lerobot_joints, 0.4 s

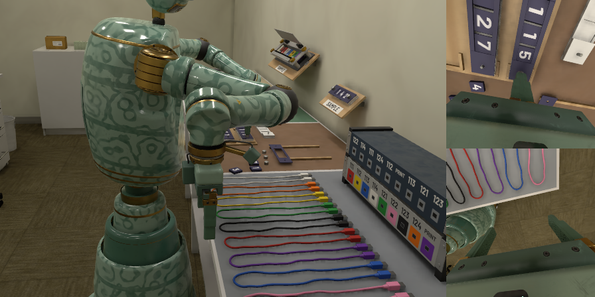R joints 87 19 90 120 55 122 -1, 158 -581 158, 0 0 -100, 0 -100 0, 110. L joints 92 60 -106 113 102 -85 -10, 429 287 50, 1 0 -100, 100 -1 1, 0. Torso joints 304. Base. Camera 74 -1277 557, 15 93 -34, 99 -15 3
{"right_j1.pos": 87.3, "right_j2.pos": 18.7, "right_j3.pos": 89.8, "right_j4.pos": 120.4, "right_j5.pos": 55.1, "right_j6.pos": 122.1, "right_j7.pos": -0.7, "right_grip.pos": 100, "left_j1.pos": 92.0, "left_j2.pos": 59.5, "left_j3.pos": -106.1, "left_j4.pos": 113.2, "left_j5.pos": 102.1, "left_j6.pos": -84.8, "left_j7.pos": -10.0, "left_grip.pos": 0, "t1.pos": 304.0, "forward.pos": 0.0, "left.pos": 0.0, "turn_left.pos": 0.0}

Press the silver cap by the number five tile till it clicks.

{"right_j1.pos": 87.5, "right_j2.pos": 18.7, "right_j3.pos": 89.7, "right_j4.pos": 120.5, "right_j5.pos": 55.0, "right_j6.pos": 122.1, "right_j7.pos": -0.8, "right_grip.pos": 100, "left_j1.pos": 93.7, "left_j2.pos": 61.3, "left_j3.pos": -104.7, "left_j4.pos": 109.7, "left_j5.pos": 106.4, "left_j6.pos": -87.0, "left_j7.pos": -15.3, "left_grip.pos": 34, "t1.pos": 303.5, "forward.pos": 0.0, "left.pos": 0.0, "turn_left.pos": 0.0}
